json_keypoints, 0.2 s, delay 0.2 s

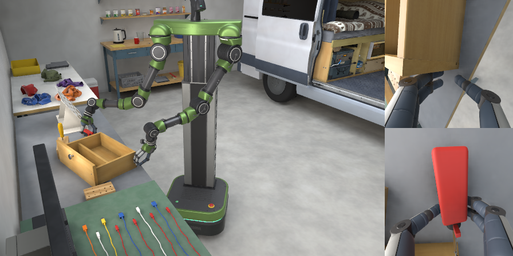R 190 -765 38, 4 2 -100, -85 53 -3, 34, tips 0 -21 141, 12 31 148, -12 31 148. L 482 -279 37, 36 -51 -78, -69 42 -59, 20, tips 0 19 146, 12 -18 146, -12 -18 147. Base. Camera 2001 369 1045, -88 -18 -43, -20 98 -1
{"right": {"points": [185.0, -766.9, 157.6, 213.2, -779.4, 38.5, 167.2, -750.6, 36.9], "thumb": [0.0, -20.8, 140.9], "index": [11.5, 30.6, 148.2], "middle": [-11.5, 30.7, 147.8]}, "left": {"points": [438.3, -217.9, 131.0, 468.1, -271.0, 25.7, 495.5, -287.6, 49.3], "thumb": [0.0, 19.0, 145.6], "index": [11.5, -18.1, 146.2], "middle": [-11.5, -17.6, 146.7]}, "base": [0.0, 0.0, 0.000]}

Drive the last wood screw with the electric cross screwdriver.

{"right": {"points": [191.2, -756.6, 154.8, 213.4, -762.3, 35.4, 180.2, -741.5, 34.6], "thumb": [0.0, 15.1, 121.2], "index": [11.5, -10.8, 129.3], "middle": [-11.5, -10.7, 128.9]}, "left": {"points": [433.5, -224.8, 131.7, 461.5, -279.3, 26.6, 488.6, -296.6, 50.5], "thumb": [0.0, 19.3, 145.7], "index": [11.5, -17.9, 146.7], "middle": [-11.5, -17.6, 147.0]}, "base": [-0.1, -0.1, 0.000]}
